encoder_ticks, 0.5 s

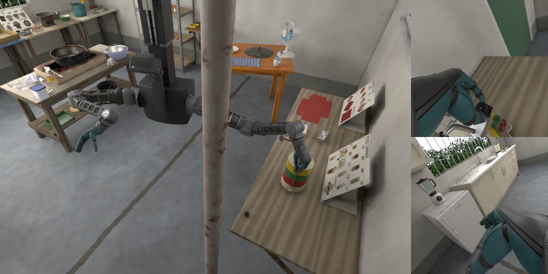R joints 98 69 -90 140 -141 103 -11, 504 -286 297, 81 17 -55, 13 -98 -12, 96, tips 15 -12 123, 21 106 124, 4 106 125, -13 107 122. L joints -12 64 65 75 47 -89 -7, 296 850 239, 0 0 -100, -75 -66 0, 8, tips 8 -30 125, 23 -62 126, 7 -44 70, -10 -41 63. Torso joints 254. Base. Camera 1248 593 1219, -72 -19 -66, -25 97 -1
3157,2833,1027,3646,441,3219,1922,96,15,-12,123,21,106,124,4,106,125,-13,107,122,1916,2771,2792,2906,2582,1039,1973,8,8,-30,125,23,-62,126,7,-44,70,-10,-41,63,254,0,0,2048

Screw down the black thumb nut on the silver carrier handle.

3157,2833,1027,3646,441,3219,1922,96,15,-12,123,21,106,124,4,106,125,-13,107,122,1916,2772,2792,2905,2582,1040,1971,5,-2,-33,124,31,-61,126,7,-45,69,-10,-41,63,254,0,0,2048
